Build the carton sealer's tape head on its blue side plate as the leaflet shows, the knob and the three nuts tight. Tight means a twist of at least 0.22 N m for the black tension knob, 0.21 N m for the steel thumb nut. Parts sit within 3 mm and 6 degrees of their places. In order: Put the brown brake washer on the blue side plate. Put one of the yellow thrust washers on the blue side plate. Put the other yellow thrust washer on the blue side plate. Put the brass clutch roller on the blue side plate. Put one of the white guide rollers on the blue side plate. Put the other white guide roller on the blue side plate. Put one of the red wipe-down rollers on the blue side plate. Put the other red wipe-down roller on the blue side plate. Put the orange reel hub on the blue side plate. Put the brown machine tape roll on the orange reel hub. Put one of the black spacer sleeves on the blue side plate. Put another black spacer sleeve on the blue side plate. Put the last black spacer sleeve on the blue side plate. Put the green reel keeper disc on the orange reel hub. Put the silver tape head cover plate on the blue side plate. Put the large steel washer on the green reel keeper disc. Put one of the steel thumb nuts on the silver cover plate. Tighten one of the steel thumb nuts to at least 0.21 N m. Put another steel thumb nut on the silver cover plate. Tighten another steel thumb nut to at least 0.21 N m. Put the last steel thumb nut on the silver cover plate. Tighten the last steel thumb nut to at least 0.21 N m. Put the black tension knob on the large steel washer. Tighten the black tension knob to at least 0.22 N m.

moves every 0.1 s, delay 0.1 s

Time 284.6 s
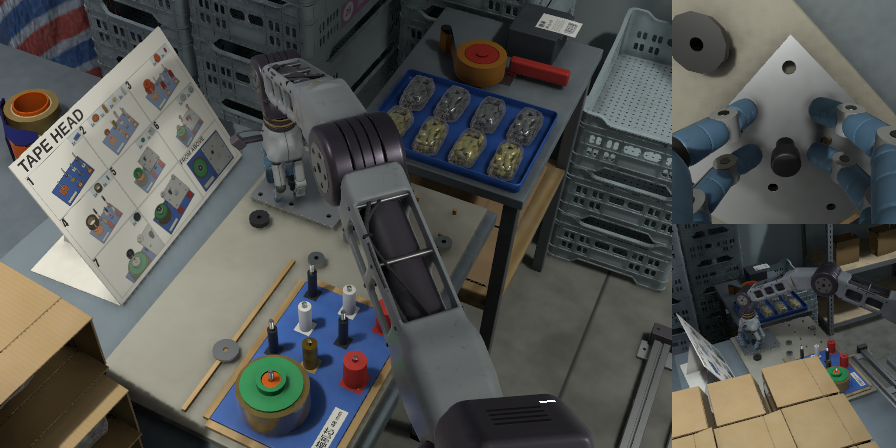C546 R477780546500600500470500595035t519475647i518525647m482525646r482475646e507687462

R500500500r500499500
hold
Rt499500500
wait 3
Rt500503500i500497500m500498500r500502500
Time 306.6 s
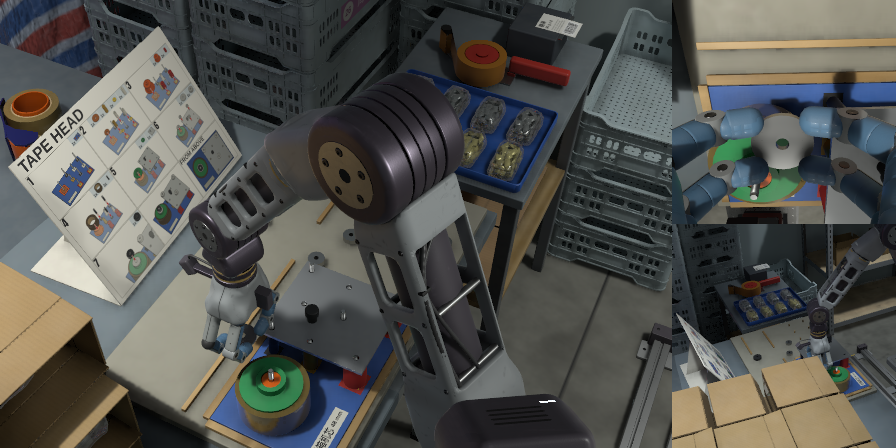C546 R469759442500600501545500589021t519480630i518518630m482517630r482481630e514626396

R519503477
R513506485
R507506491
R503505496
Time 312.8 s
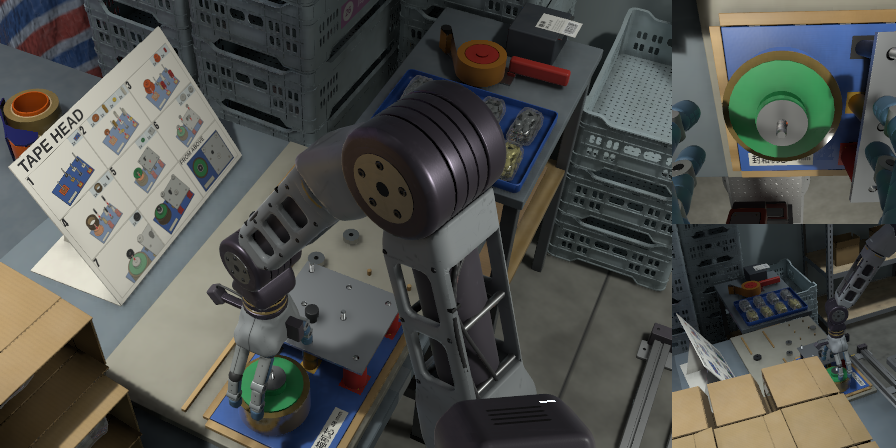C546 R478760431500600500545500589117t519436647i518569647m482569647r482432647e520623390

R503490514500490500500t500506500i500490500m500490500r500510500
R504490520500485500500t500505500i500490500m500490500r500510500
R505491524500483500500t500505500i500489500m500489500r500511500
R505493526500482500500t500505500i500489500m500489500r500512500
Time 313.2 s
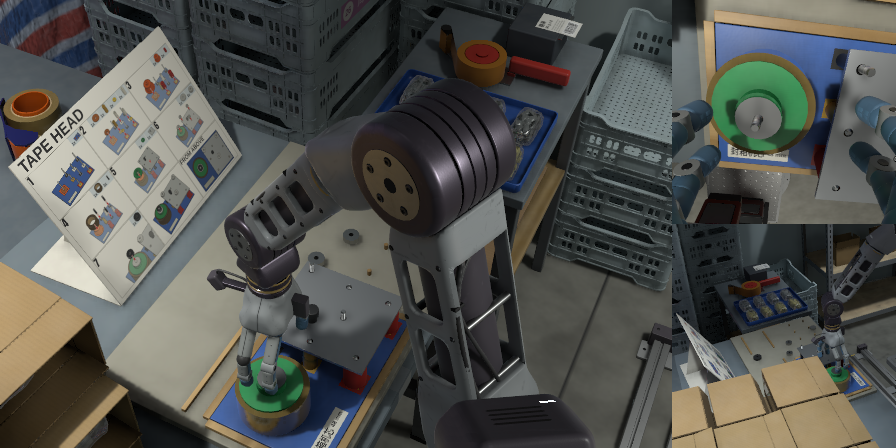C546 R480756438500600500530500595097t519444647i518556647m482557647r482444647e522623390

R505495526500482500500t500506500i500489500m500489500r500512500
R505497527501481500500t500507500i500489500m500489500r500511500
R506498527501481500500t500507500i500489500m500489500r500511500
R506499527501482499500t500508500i500489500m500489500r500512500
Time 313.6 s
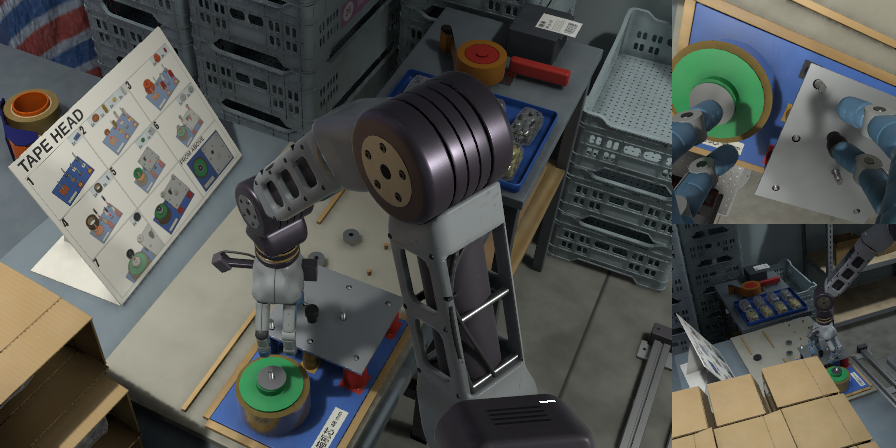C546 R482754448499600500504500600076t519451647i518543647m482543647r482458647e522624394

R505499526500482499500t500508500i500488500m500488500r500512500
R505500527500482500500t500508500i500488500m500488500r500512500
R505500527500482500500t500509500i500488500m500488500r500512500
R505502527501481500500t500510500i500488500m500488500r500511500
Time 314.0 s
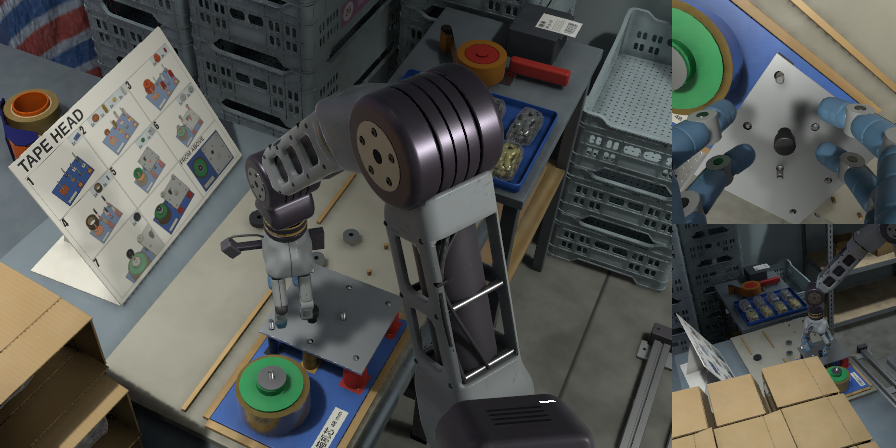C546 R484754460499600499478500598053t519461647i518530647m482530647r482471647e521626400

R505502526501481500500t500511500i500494500m500494500r500505500
R506503526501482500500t500511500i500494500m500494500r500505500
R505503527500482499500t500511500
R505504527500482499500t500502500i500495499m500495499r500505499
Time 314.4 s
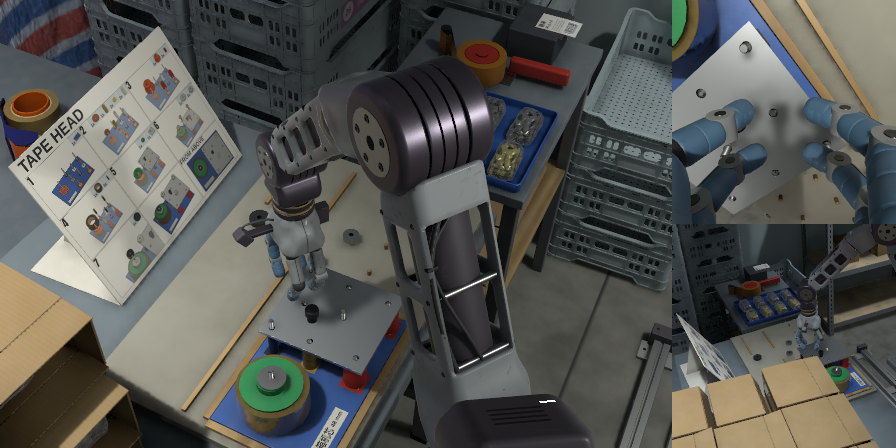C546 R486755469499600500456500590033t519472647i518522647m482522647r482479647e520628407

R505504526501482500500t500504498i500490497m500490497r500509497
R506505525501482500500t500502500i500500499m500500499r500499500
R505507526500481500500t500503500i500499500m500499500r500501500
R505508526500481500500t500505499i500497499m500497499r500504499
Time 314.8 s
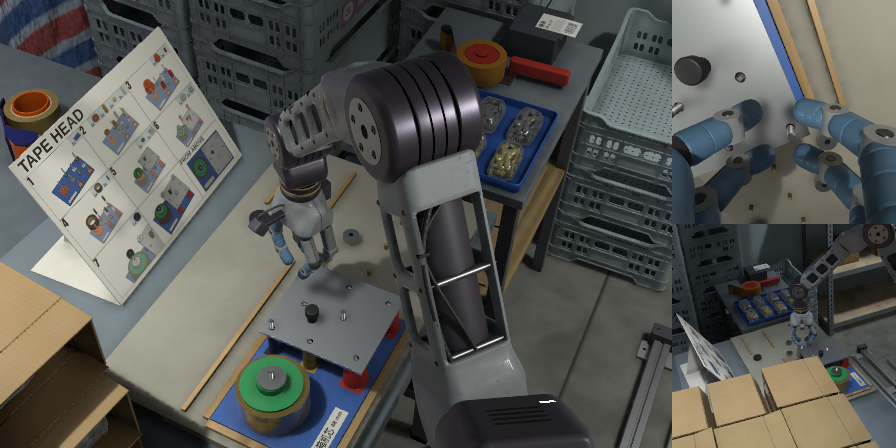C546 R488757481500600500431500573020t519479646i518515645m482515645r482484645e519632415

R505508526501482500500t500501500i500503501m500503501r500498501
R505509525501482500500t500501501
R505511524500482500500t500499501
R504513523500482500500
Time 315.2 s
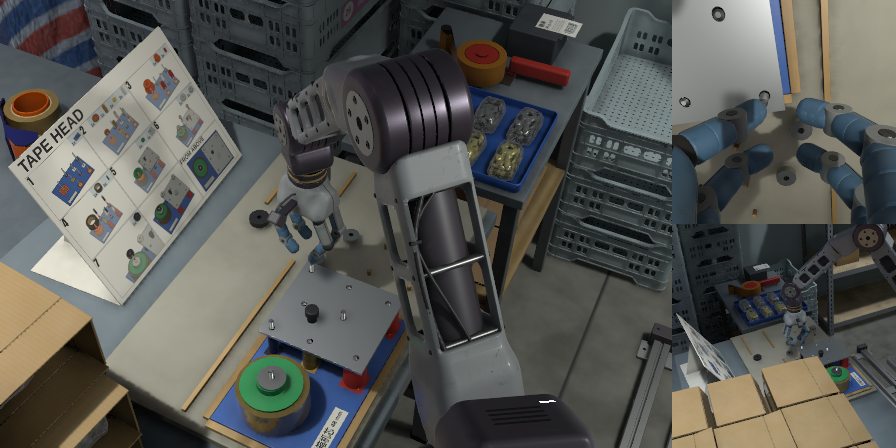C546 R491760492499600500415500552021t519481647i518518646m482518646r482483646e519637423

R504516522501482500500
R504518520501481500500r500499500
R503519516501482499500
R502519512501485499500
